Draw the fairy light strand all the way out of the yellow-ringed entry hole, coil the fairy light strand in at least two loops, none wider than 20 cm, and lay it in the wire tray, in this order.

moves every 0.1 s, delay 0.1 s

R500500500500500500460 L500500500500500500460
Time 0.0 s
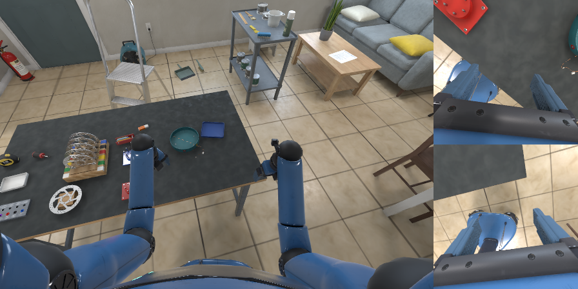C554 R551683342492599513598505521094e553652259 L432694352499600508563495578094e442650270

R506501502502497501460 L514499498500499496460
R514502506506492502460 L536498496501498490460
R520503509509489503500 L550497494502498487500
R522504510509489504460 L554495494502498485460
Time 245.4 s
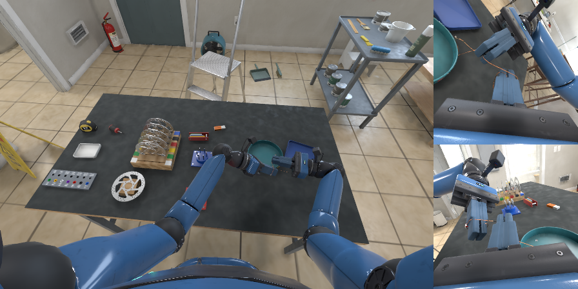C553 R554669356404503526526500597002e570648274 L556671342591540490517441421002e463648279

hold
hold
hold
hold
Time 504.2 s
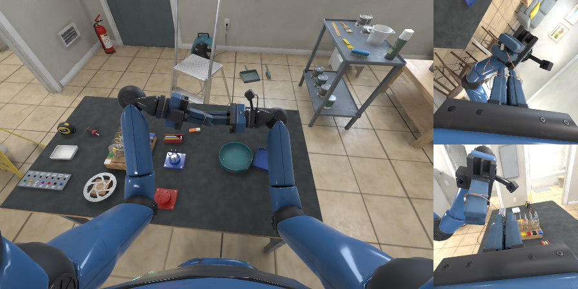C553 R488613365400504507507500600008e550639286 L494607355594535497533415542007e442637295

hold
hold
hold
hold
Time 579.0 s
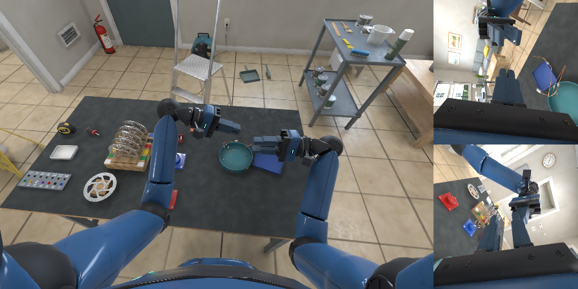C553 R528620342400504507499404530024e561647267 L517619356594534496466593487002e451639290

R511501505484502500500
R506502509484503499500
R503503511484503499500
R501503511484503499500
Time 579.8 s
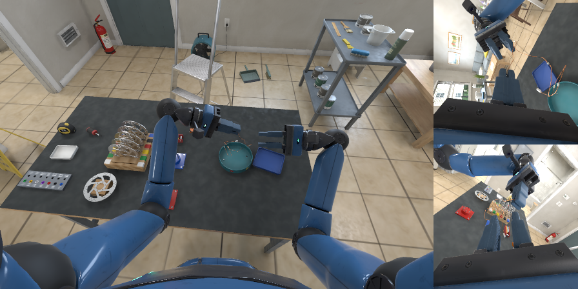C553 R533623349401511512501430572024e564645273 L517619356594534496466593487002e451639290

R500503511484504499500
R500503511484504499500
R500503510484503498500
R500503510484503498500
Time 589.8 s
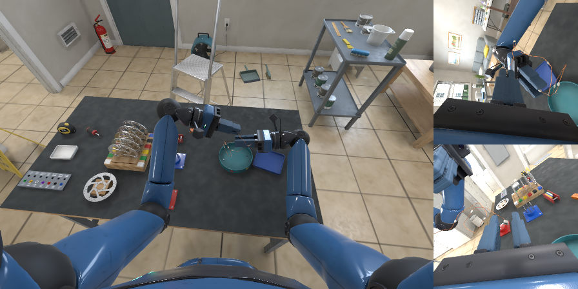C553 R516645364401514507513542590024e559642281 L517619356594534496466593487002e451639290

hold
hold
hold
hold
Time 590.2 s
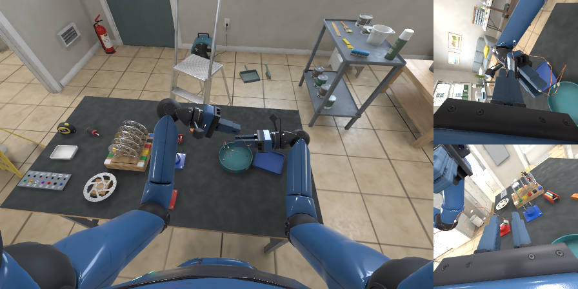C553 R516645364401514507513542590024e559642281 L517619356594534496466593487002e451639290

hold
R500500500500500500476
hold
hold
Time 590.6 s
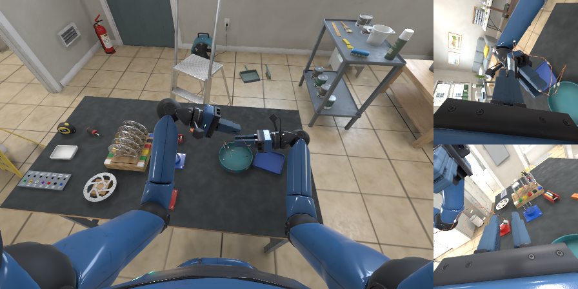C553 R516645364401514507513542590024e559642281 L517619356594534496466593487002e451639290

hold
hold
hold
hold
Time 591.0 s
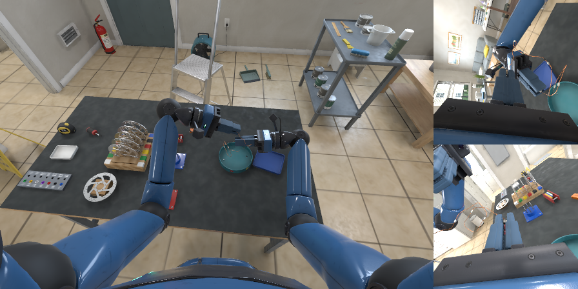C553 R516645364401514507513542590008e559642281 L517619356594534496466593487002e451639290

hold
hold
hold
hold
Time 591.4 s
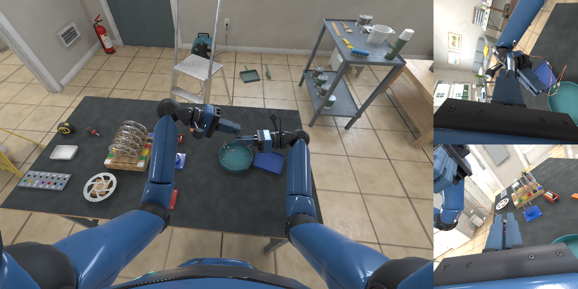C553 R516645364401514507513542590008e559642281 L517619356594534496466593487002e451639290

hold
R508483500503500500500 L496506500493497500500
R516467500506500501500 L492511500487495501500
R519462500508500501500 L490514500484494501500
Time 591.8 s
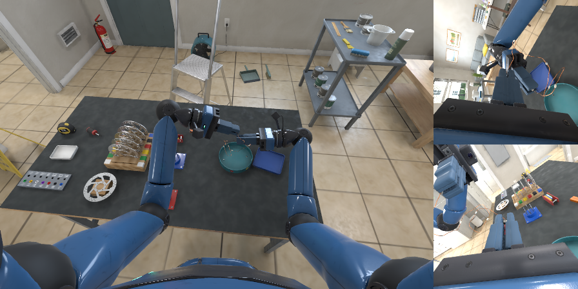C553 R517642364401513508513540591008e560642281 L516620356594534497466592483002e451640290

R518463500508501501500 L490515500483494500500
R518462500507501501500 L490514500484494500500
R518462501507500502500 L491513501485494501500
R517462501508500502500 L491514501484494501500
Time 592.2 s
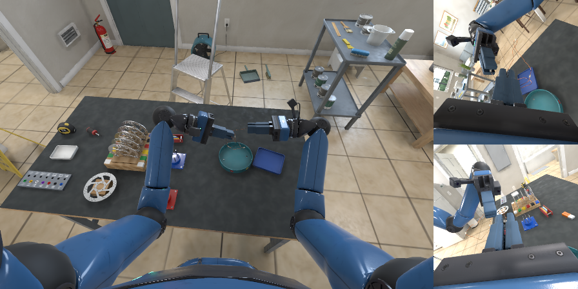C553 R527624364401511511513529595008e563640284 L512627356594534497468583455002e449641287

R516462500508500502500 L491514500484495501500
R512461498507500502500 L491513500485495501500
R508459497506500501500 L491513500485494500500
R502457496505499501500 L490514500484494500500
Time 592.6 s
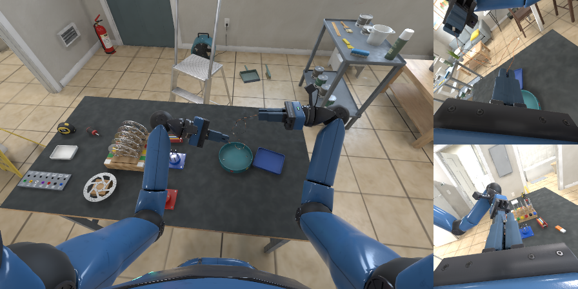C553 R533607364401508512513518597008e567637288 L508633357594534496472570434002e447642285

R497456495504499501500 L490514500484494501500
R494457495504499501500 L491514500484494501500
R493459494504499501500 L491514500484494501500
R493459494504498501500 L491513501485494501500
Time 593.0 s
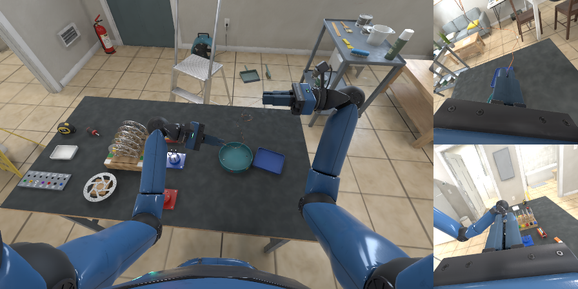C553 R532588362401506511512512599008e570633294 L504639357594534497479550416002e446643283

R493459494503498501500 L491513500485495501500
R493460494503499501500 L491513500485495500500
R493460494504499500500 L490514500484494500500
R493459494504499500500 L490514500484494501500
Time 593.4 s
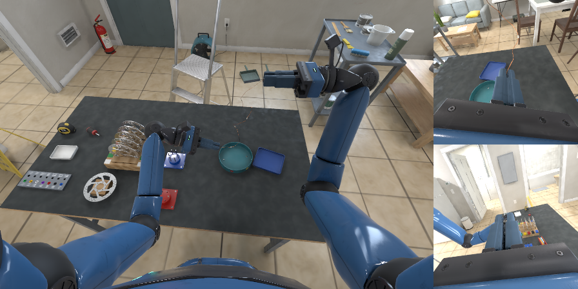C553 R529570359401505509510507599008e571627301 L499645357594534496486529405002e444644282

R493459494503499501500 L491514500484494501500
R493460494503499501500 L491514501484494501500
R493463495503499501500 L491512501486495501500
R496476497502499501500 L495507500491497500500
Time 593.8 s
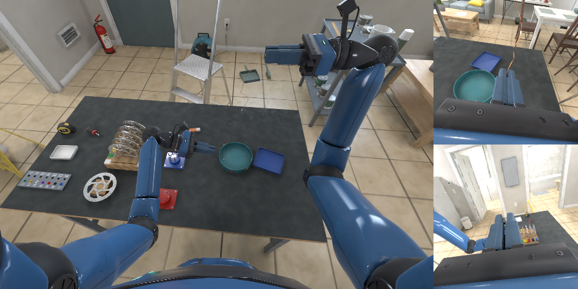C553 R526554357400504508508502600008e572618310 L496651357594534496493508401002e443644281

hold
hold
hold
hold
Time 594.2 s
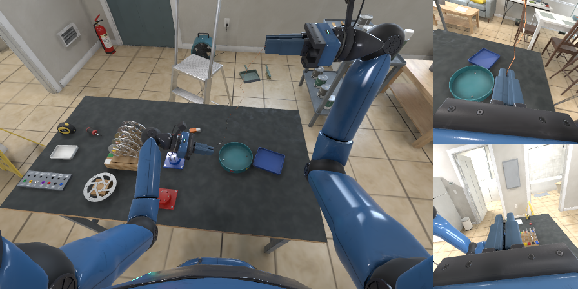C553 R525548356400503507507500600008e572615313 L495653357594534496496499400002e443644280

hold
hold
hold
hold
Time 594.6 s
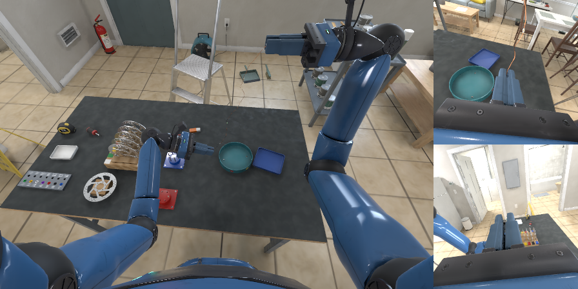C553 R525548356400503507507500600008e572615313 L495653357594534496496500400002e443644280

L500500500
hold
hold
hold
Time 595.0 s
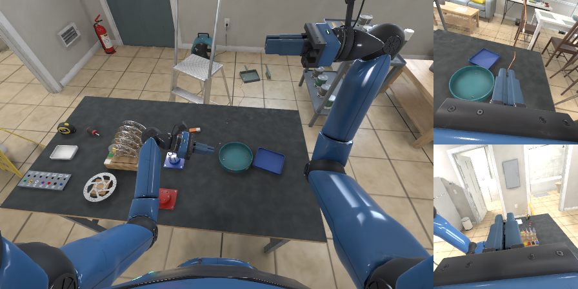C553 R525548356400503507507500600008e572615313 L494653357594534496496500400002e443644280

hold
hold
hold
hold
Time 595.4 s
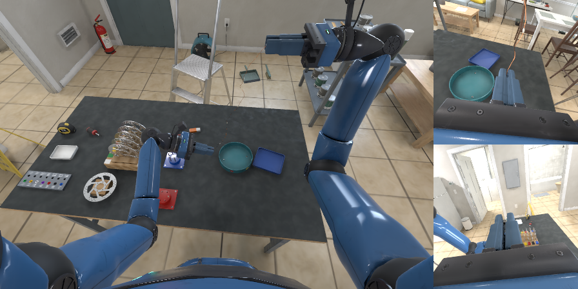C553 R525548356400504507507500600008e572615313 L495653357594534496496500400002e443644280

hold
hold
hold
hold
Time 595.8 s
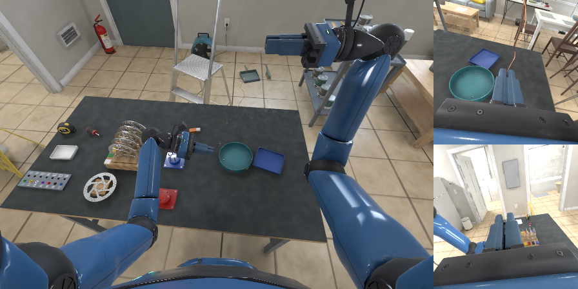C553 R525548356400504507507500600008e572615313 L494653357594534496496500400002e443644280

hold
hold
hold
hold
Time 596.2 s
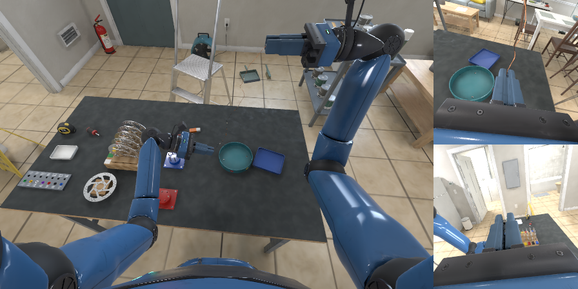C553 R525548356400504507507500600008e572615313 L495653357594534496496500400002e443644280

hold
hold
hold
hold
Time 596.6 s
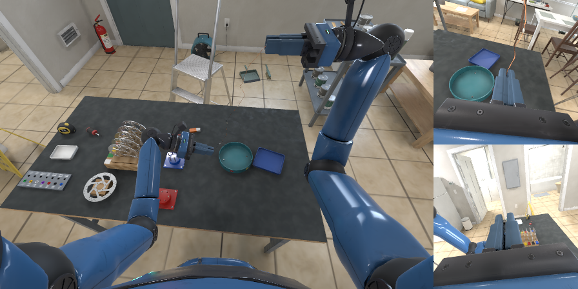C553 R525548356400504507507500600008e572615313 L495653357594534496496500400002e443644280

hold
hold
hold
hold
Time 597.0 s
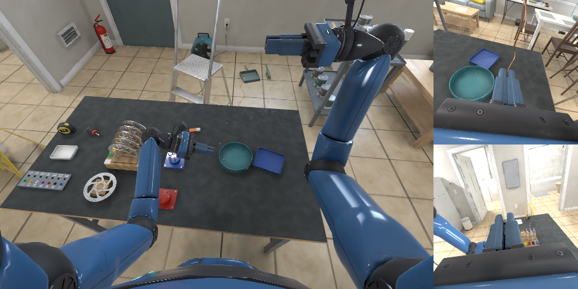C553 R525548356400504507507500600008e572615313 L495653357594534496496500400002e443644280

hold
hold
hold
hold
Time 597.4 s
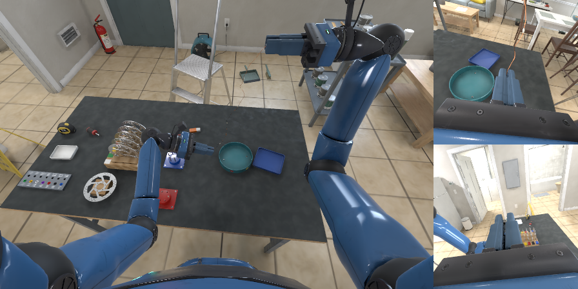C553 R525548356400504507507500600008e572615313 L495653357594534496496500400002e443644280

hold
hold
hold
hold
